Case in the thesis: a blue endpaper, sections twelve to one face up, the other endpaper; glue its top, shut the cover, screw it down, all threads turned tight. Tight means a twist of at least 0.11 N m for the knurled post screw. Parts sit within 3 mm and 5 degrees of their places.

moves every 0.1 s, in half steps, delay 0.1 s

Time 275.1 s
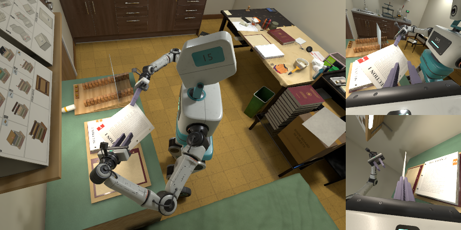C554 R457730427468524408461585536002e525721548 L461714369519544587594465497030e513719292

R472580503470532473500 L439602502475480526540
R479582507469532475500e494510494 L438598498476482527540
R479584516472534478500e491512492 L435596495476484527540
R472582534477534486500 L431594494476486527540
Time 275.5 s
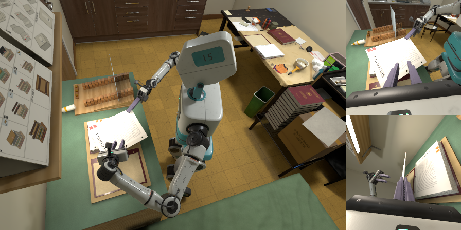C554 R451748428449512415488597521002e525726547 L448737369496561579598485516030e516722291

R468582550483532492500 L431588494476488530540
R468560553492524500500 L441570495479490527540
R471534547500516506500 L453550496485494521540
R482514527503508506500 L475526497492496511540
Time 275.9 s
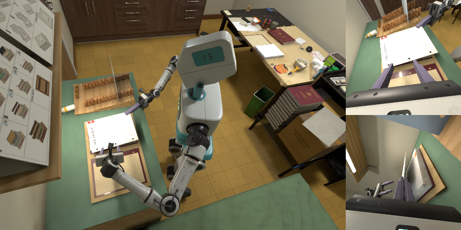C554 R445765437431505428497599510002e528734545 L434756368476570567596509525070e516726292

R494504509 L493508499497498503540
L500500500500500500540
R500498500 L500498500500500500520
hold
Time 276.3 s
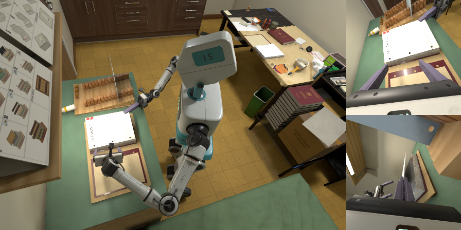C554 R442767441428505431496599512002e529734545 L430759368472571564596515526110e516727293

hold
hold
hold
hold
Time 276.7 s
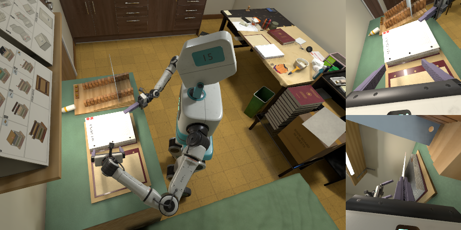C554 R442767441428505431496599512002e529734545 L430759368472571564595515526128e516727293

R504506496
R508512494497502500500
R507510496
R503506497
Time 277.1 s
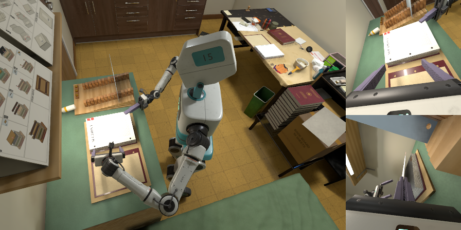C554 R443769440428505431496599511002e529735545 L430759368472571564595515526128e516727293

R499504499
R500506500
R500504500500500500500
R499502501
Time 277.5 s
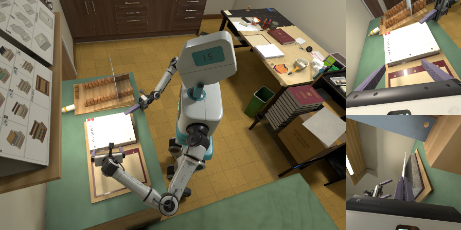C554 R443770440428505431496599511002e529736544 L430759368472571564595515526128e516727293

R497500500
R499500499
R501500499
hold
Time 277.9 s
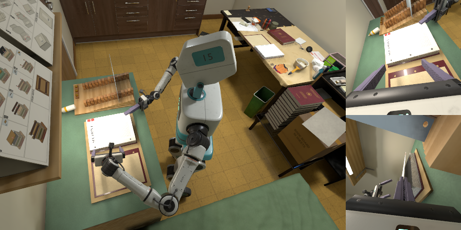C554 R443771440428505431496599511002e529736544 L430759368472571564595515526128e516727293

R503500500
hold
hold
R499502501
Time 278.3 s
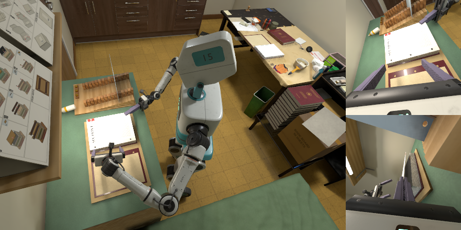C554 R444771440428505431496599511002e529736544 L430759368472571564595515526128e516727293

hold
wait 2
R500500500500500500521
hold
hold
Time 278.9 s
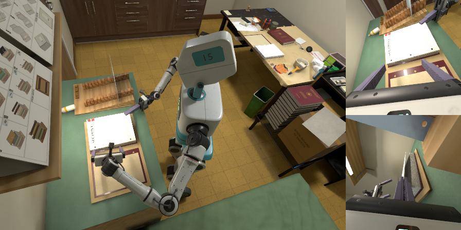C554 R443771440428505431496599511002e529736544 L430759368472571564595515526128e516727293

hold
hold
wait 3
R511500514
R524500527
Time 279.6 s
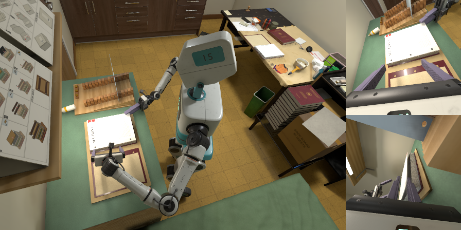C554 R443771440428505431496599511023e529736544 L430759368472571564595515526128e516727293

R530500532
R530496532500500500492
R530484521496500499500
R528470500491498494500
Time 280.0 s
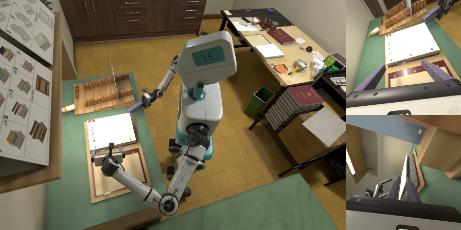C554 R449771447428505431496599511023e535731548 L430759368472571564595515526128e516727293

R521458459486496489500
R512452422480494483496
R510454407483494478500e449518475
R512460408491492475500e430498474
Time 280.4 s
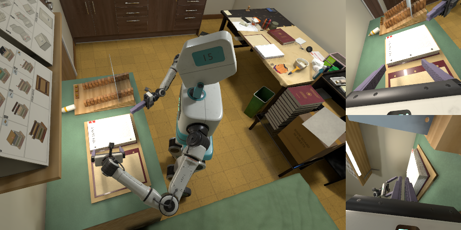C554 R454762439430503429504600500011e534732548 L431759368472571564595515526128e516727293

R509474422504492476500
R505488441514494477500
R504498453521494479500
R495502465530496481500
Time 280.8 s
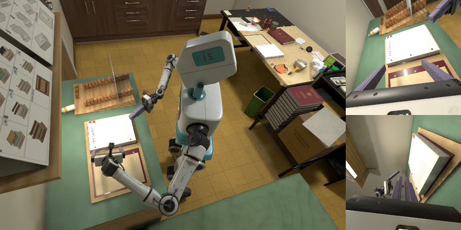C554 R455756422435516426522598502011e518728543 L430759368472571564595515526128e516727293

R483502480539498483500
R469498497545502485500
R453486510549506490500
R441472520551512491500
